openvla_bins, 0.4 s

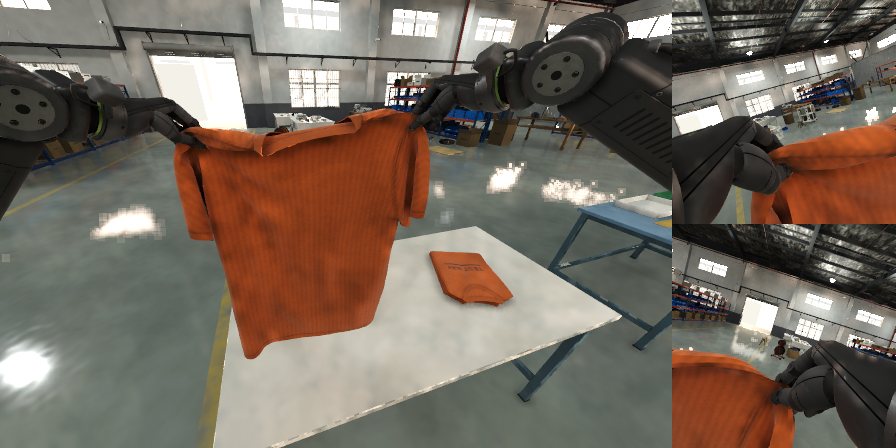R 145 -184 412, -54 45 71, -7 -87 49, 0, tips 13 37 105, 19 46 107, 4 44 106, -10 38 102, -23 40 92. L -240 -141 399, 46 41 79, 7 87 -49, 0, tips 11 -42 101, 18 -48 105, 2 -49 106, -10 -41 103, -23 -43 92. Base. Head -5 30. Camera 1635, 0 -86 -50

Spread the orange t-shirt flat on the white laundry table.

128 128 128 128 128 128 0 128 128 128 128 128 128 128 128 128 128 128 128 128 128 128 128 128 128 128 128 128 0 128 128 128 128 128 128 128 128 128 128 128 128 128 128 128 104 218 109 128 128
